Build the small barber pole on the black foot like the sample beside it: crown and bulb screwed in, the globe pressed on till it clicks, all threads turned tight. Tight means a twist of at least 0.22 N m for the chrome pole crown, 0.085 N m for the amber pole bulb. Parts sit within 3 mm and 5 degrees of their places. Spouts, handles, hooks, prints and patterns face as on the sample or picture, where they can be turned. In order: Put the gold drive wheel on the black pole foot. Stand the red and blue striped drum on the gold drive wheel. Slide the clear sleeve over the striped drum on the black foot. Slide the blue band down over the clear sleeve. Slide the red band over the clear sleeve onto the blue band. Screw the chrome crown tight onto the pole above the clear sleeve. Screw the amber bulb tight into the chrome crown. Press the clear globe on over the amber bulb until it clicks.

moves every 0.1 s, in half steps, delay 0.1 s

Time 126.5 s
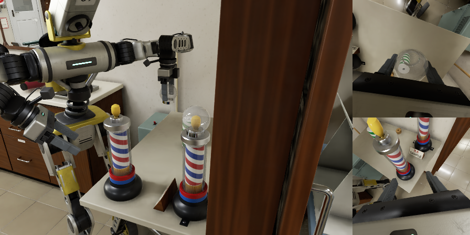C524 R432592408566571524535499406076e326549411 L491595509500600500531500595071e512552578

L463440420
L463442418
L463444418
L460446417
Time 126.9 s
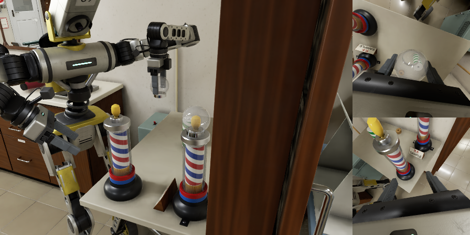C524 R432592408566571524535499406076e326549411 L483582492500600500531500595071e515540555

L460448417e478454408
L461452415e470456410
L460456413e463462411
L459460411
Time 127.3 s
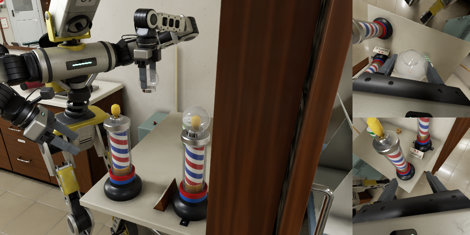C524 R432592408566571524535499406076e326549411 L475571474500600500531500595071e511530535

L458464409
L457470407
L457476407
L456484406
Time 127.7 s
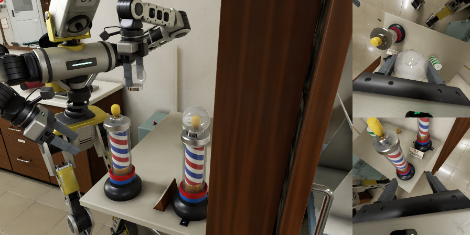C524 R432592408566571524535499406076e326549411 L466563454500600500531500595071e500525515

L457494407
L465508423
L476518445
L489520470
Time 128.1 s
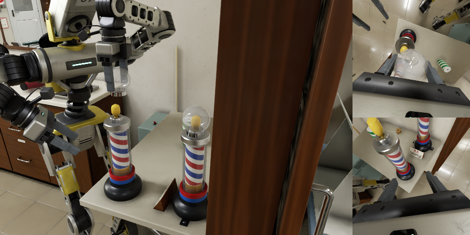C524 R432592408566571525535499406076e326549411 L456561435500600500531500595071e486524499

L495516487
hold
L500504500
hold
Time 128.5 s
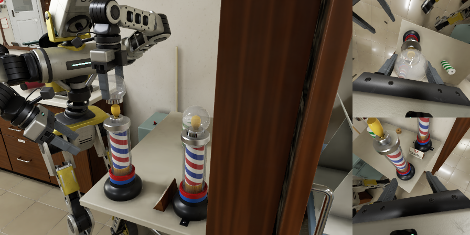C524 R432592408566571525535499407076e326549411 L455565431500600500531500595071e484526495

hold
L500518500
L500536500e510510502
L503544501e513512503
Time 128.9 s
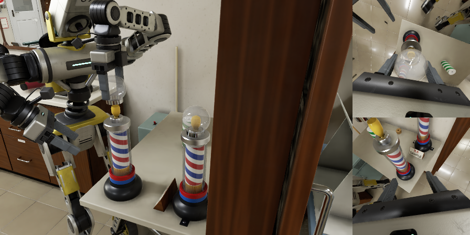C524 R432592408566571525535499407076e326549411 L455566431500600499531500595071e484527495

L503538501
L500526500
L500516500
hold
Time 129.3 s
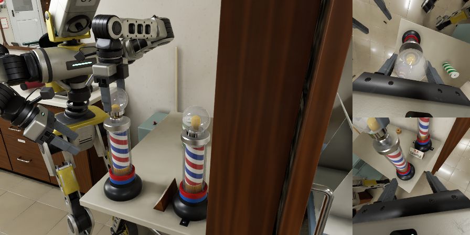C524 R432592408566571525535499406076e326549411 L455574431500600500531500595071e486529496

L500502500
hold
hold
L498500501501502502500
L497502499
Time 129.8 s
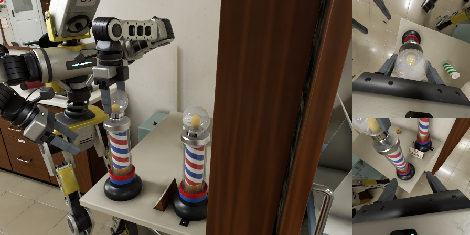C524 R432592408566571525535499406076e326549411 L455575431500600500531500595071e487530496

L499506498
L500508500
L500510500
L500510500
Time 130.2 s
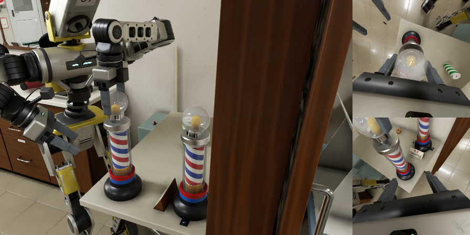C524 R432592408566571525535499406076e326549411 L455577431499600500531500595071e487531495

L500510500
L500512500
L500512500
L500510500
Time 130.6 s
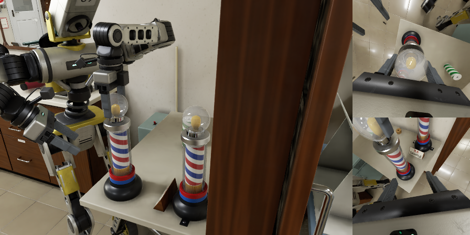C524 R432592408566571525535499407076e326549411 L455579431499600500532500595071e487532495

L500510500
L500510500
L500514500
L500518500
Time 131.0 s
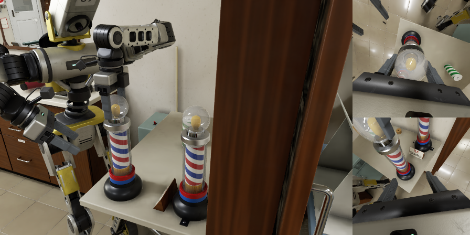C524 R432592408567571524535499407076e326549411 L455580431500600500531500595071e488532495

L499522498
L499526498
L497530499
L497534499
L497536499
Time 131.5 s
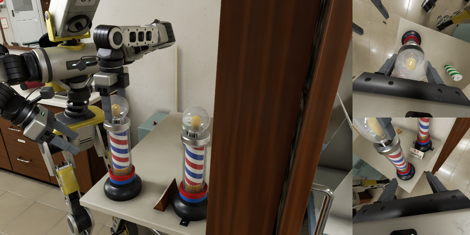C524 R432592408567571524535499407076e326549411 L455580431500600499531501595071e488532495

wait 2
L498516501
L498500501
L498496501
hold
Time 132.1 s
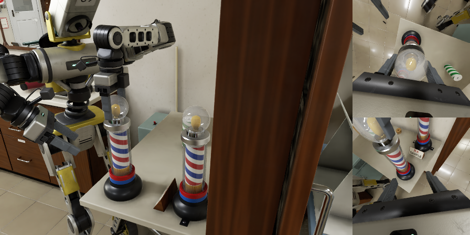C524 R432593408566571525535499406076e326550411 L455580431500600500531500595071e488532495

hold
hold
L500500500500500500500
hold
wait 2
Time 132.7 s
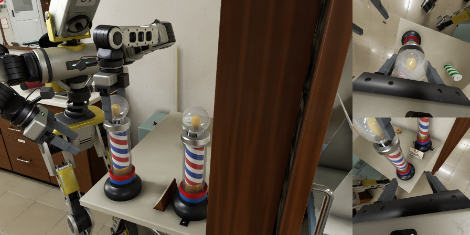C524 R432592408566571525535499406076e326549411 L455580431500600500531500595071e488532495

L500500500500500500526
hold
hold
hold
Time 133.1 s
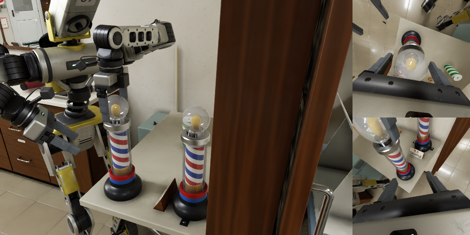C524 R432592408566571525535499407076e326549411 L455580431500600500531500595097e488532495

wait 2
L498474501
L498444501
L501418502
L502412508
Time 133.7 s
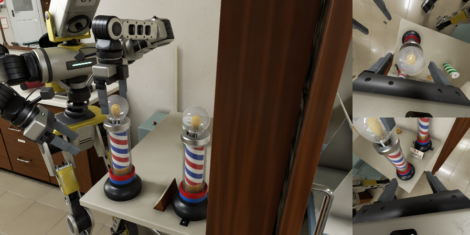C524 R432592408566571525535499407076e326549411 L455572431500600500531500595097e486530495

L512426537
L526448568
L535464586e552470575
L533472586e546468582
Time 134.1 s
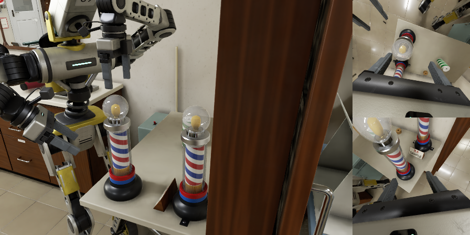C524 R432592408566571525535499407076e326549411 L458558441500600500531500595097e488523501

L525480575e536478569
L520486557
L514492536
L507494519
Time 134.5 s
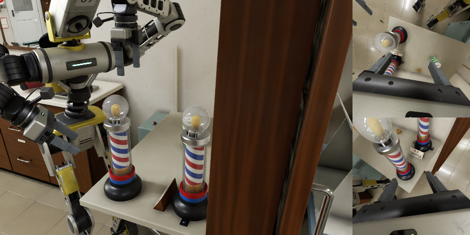C524 R432592408566571525535499407076e326550411 L464554456500600499531501595097e496518516

L502498508
hold
hold
hold
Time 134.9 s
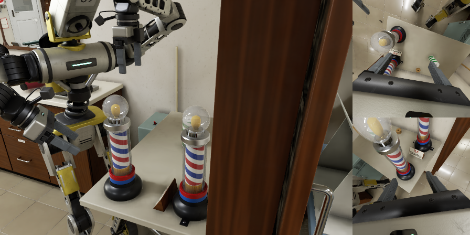C524 R432592408566571525535499406076e326550411 L464553457500600500531500595097e498518518

hold
hold
hold
hold
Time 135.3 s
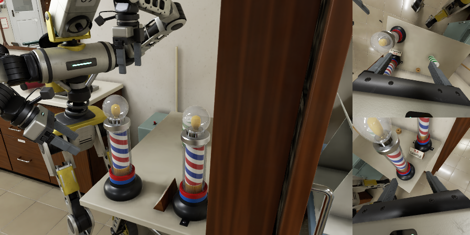C524 R432592408566571525535499407076e326550411 L464553457500600500531500595097e498518518

hold
hold
hold
hold
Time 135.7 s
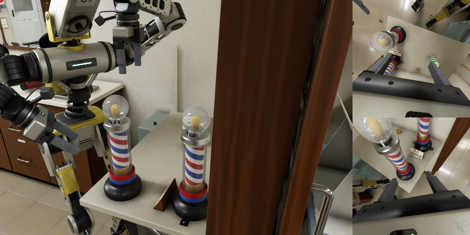C524 R432592408566571525535499407076e326550411 L464553457500600500531500595097e498518518

done
